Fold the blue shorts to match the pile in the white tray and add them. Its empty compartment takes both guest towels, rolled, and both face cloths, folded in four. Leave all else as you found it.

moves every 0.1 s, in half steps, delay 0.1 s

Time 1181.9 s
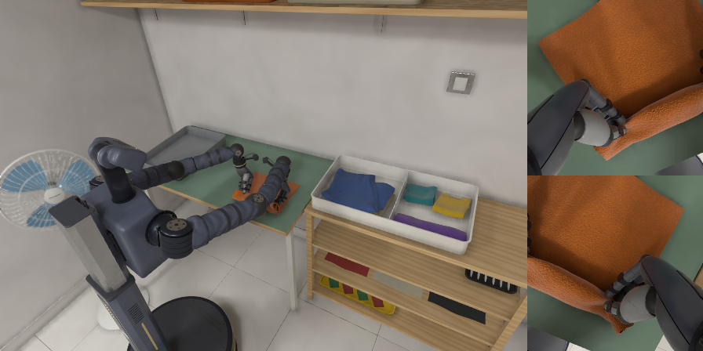C537 R484773557450575456541565565000t515534625i522550625m504549624r488547622l473549609e470716487 L450773579483575436460436435000t515466626i521451625m504452625r487453621l472451610e373723565

R503506508503500500500 L506504508
R503506508503500498500 L505504506
L502502503502500499500
L501500502
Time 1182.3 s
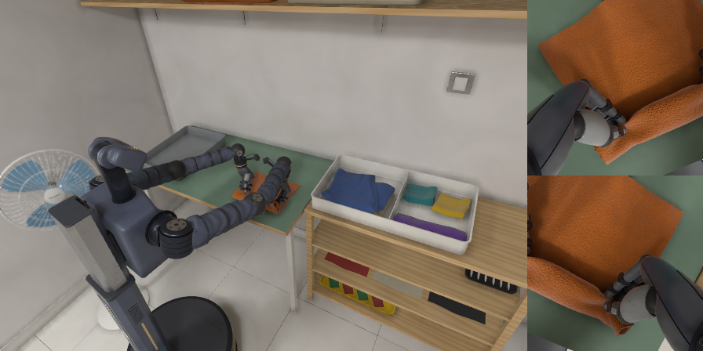C537 R485775559451576458541563566000t515534625i522550625m504549624r488547622l473549609e469716489 L451774581483576437459436434000t515466626i521451625m504452625r487453621l472451610e375721564

hold
hold
hold
R500498500503500500500i498491497 L500498497502500499500t502481493l500499500
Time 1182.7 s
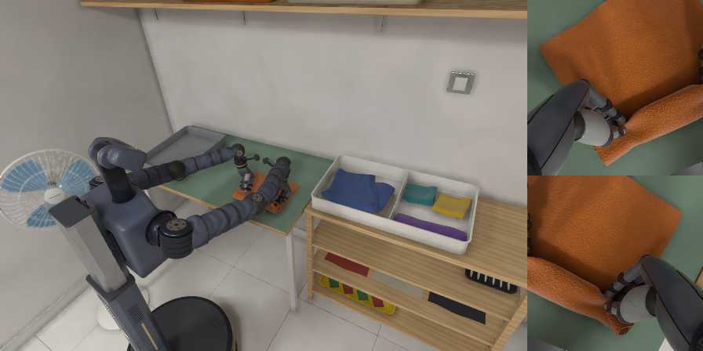C537 R485775559451577458542563566000t515534625i522550625m504549624r488547622l473549609e469717489 L452775581483577438459437434000t515466626i521451625m504452625r487453621l472451610e375722564

R500496500504500499500t501512496i499497499m500503500r499505500l499505501 L500498497503500498500t501487495i500503498m500497499r500495501l499495500
R501496502506500498500t500501498i500509501m500511501r500510500l498511501 L500498500505500496500t500499498i501489502m500488501r500486501l498486501
R501496502506500498500t500493499i500515500m500513500r499521502l499516500 L500498503505500496500t500507499i500484501m500485501r500484501l499480501
R501498502505500496500t500491500i500512499m500514501r500515500l500516500 L498498501505500496500t500510500i500483501m500485501r501490500l501488500
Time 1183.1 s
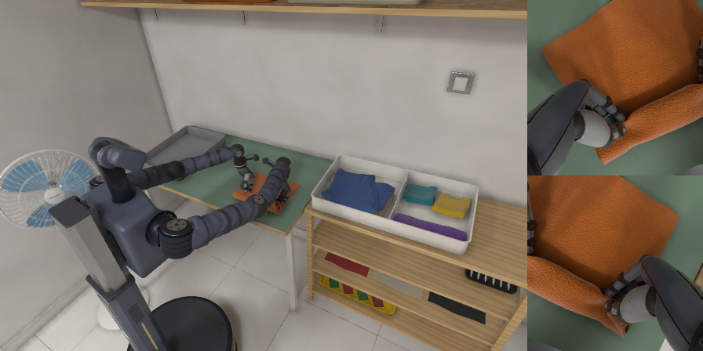C537 R485774559452579461542560568009t515534624i521558626m504559625r487558622l471559610e471718486 L452774581485579440457440432008t515465624i522442627m504442625r487441622l470439610e373723565

R501498502505500496500t500491501i500511499m500509500r500510499l501509499 L500498500505500496500i499491498r501491499l501495499
R500498503506500498500t500497500i500505499m500504500l501505499 L501498502505500496500t500503500i500497499m500496500l501497499
R501498502508500497500i500502500m500501500 L502498503505500496500r500496500l501497499
R502498503506500495500 L502500503506500495500
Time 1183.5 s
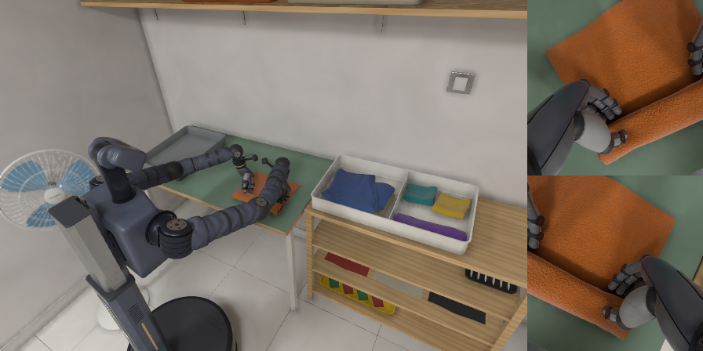C537 R485774560454581464543556570026t515527624i521567625m504567625r487567622l472569609e473718484 L452774581487581443456444430025t515473624i521433625m504433625r488433621l472432609e371724566

R504500505506500495500e510496490 L502500503508500497500
R502500506508500497500 L502500506508498497500
R505500506508500497500 L505500509506500495500e493496508
R503502508508500497500 L505502509506500495500
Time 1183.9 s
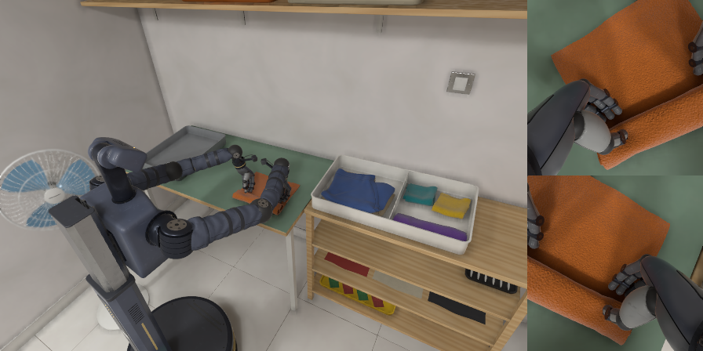C537 R486774561457584468545551573025t515527624i521567625m504567625r487568621l472570609e475718481 L453774583490584447455449427025t515473624i521433626m504433625r488433622l473431609e369725567

R503502508506500495500 L503500508508500497500
L502500503505500496500
hold
hold
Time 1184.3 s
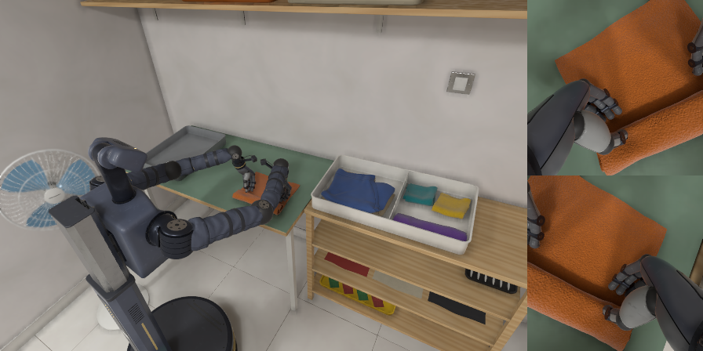C537 R487774562459587471546547575025t515527624i521567625m504567625r487568621l472570609e475719480 L454774584492587451453453425025t515473624i521433626m504433625r488433622l473431609e368725568

hold
R500486500506500498500 L499486498506500498500
R499472498512500493500 L496474495511500494500
R497462492517500489500 L494462489517500489500
R494462489520500487500 L492460486521500488500
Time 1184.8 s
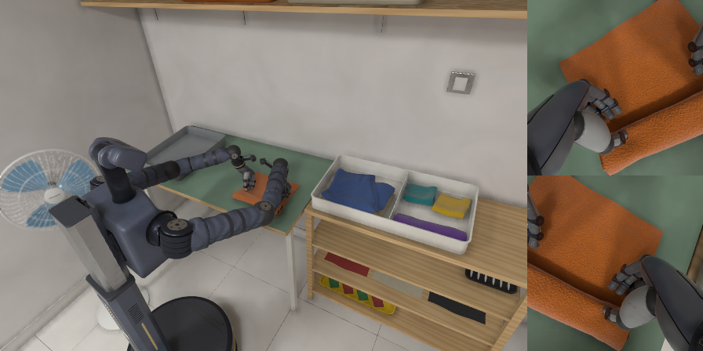C537 R487772562461589475548543577025t515527624i521567625m504567625r487568621l472570609e478719477 L454772584494589454452457423025t515473624i521433626m504433625r488433622l473431609e366725569

R491472489523498484500 L490472485523502487500
R490486487523494484500 L491490482524506486500
R489496486523490484500 L490498480526510487500
R486500483525488483500 L487500477526512487500
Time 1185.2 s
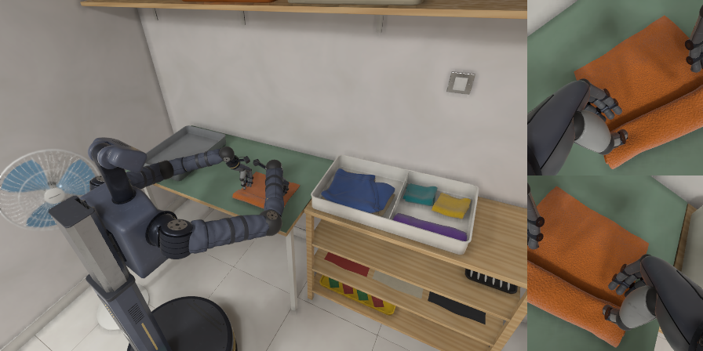C537 R486766561472596489550524583025t515527624i521567625m504567625r487568622l472570609e484720465 L452766581503595470447476419025t515473624i521433626m504433625r488433622l473431609e357727573

R484502477525486483500 L486500473526512487500
R482502474525486483500 L486502470527512486500
R481502472525486483500 L485502468527512486500
R478504469525488483500e508510435 L481504466526512487500e468512505
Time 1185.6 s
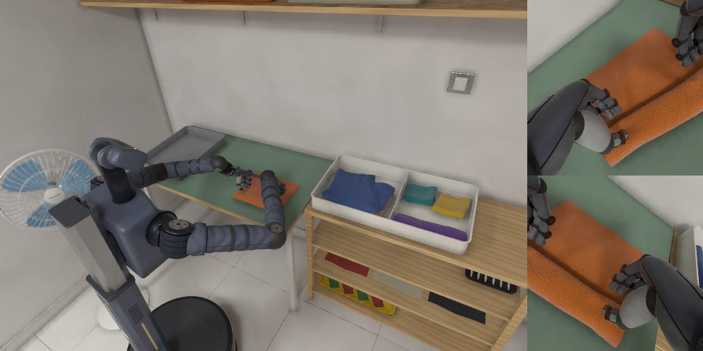C537 R483766557486599505543501590025t515527624i521567625m504567625r487568622l472570609e487724452 L450766576511599490439499421025t515473624i521433626m504433625r488433622l473431609e350731575

R476506466525488483500 L482504464526512487500e470512504
R473508463523486484500 L480508462527510486500e472518499
R472510461523486484500 L481510459527510486500
R473510460523488484500 L479510458526512487500
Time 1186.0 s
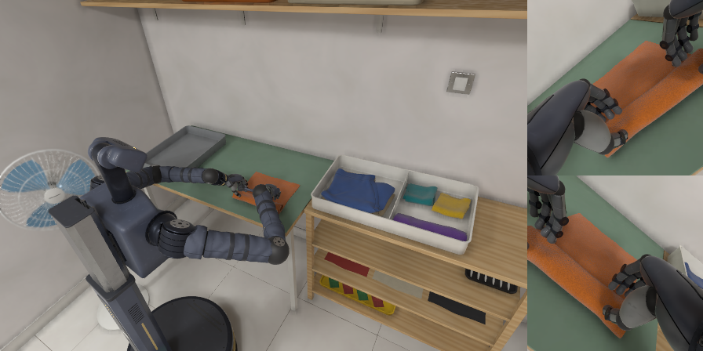C537 R478767550498597523533479592025t515527624i521567625m504567625r487568622l472570609e488727437 L446767569521597509433521428025t515473624i521433626m504433625r488433622l473431609e343734576

R477510467520490487500 L483508465520510490500
R484506477514492492500 L487508477512506493500
R491504489 L494506489
R498502497502500499500 L499502496502502499500
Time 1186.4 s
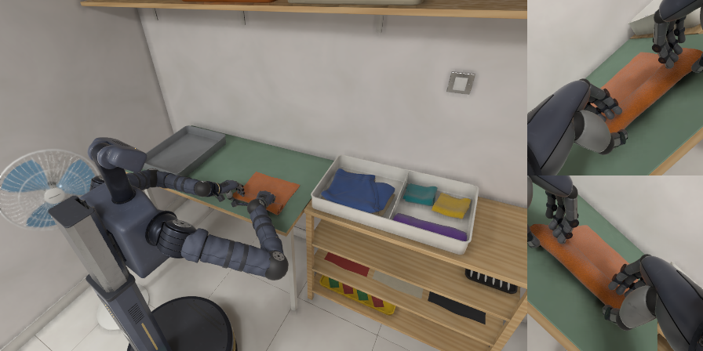C537 R473769543505593537522463590025t515527624i521567625m504567625r487568621l472570609e486730425 L442769562530593522431537438025t515473624i521433626m504433625r488433622l473431609e339739574

hold
hold
Li500499500
Lt515495500i500487501m500495502r500499500
Lt538477493i502463497m499474505r499488502l498495500
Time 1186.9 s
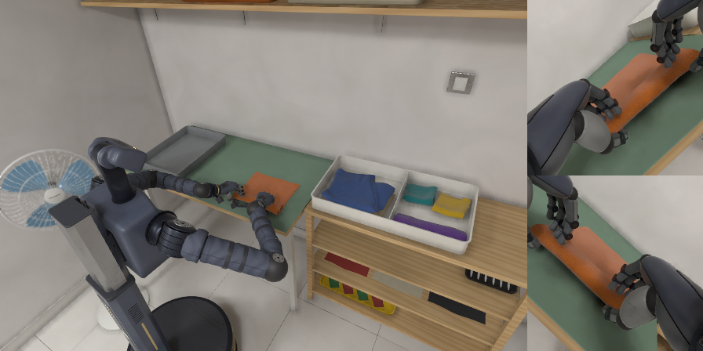C537 R473769543505593538522462590025t515527624i521567625m504567625r487568621l472570609e486730425 L442769562530593522431537438025t515473624i521433626m504433625r488433622l473431609e339739574

Lt549458478i504441484m500442497r497458499l494482498
Lt536444462i505441473m500430482r496442490l490463490
Lt503443456i503464478m501443472r496439474l491459482
Lt491463469i501486489l494470483
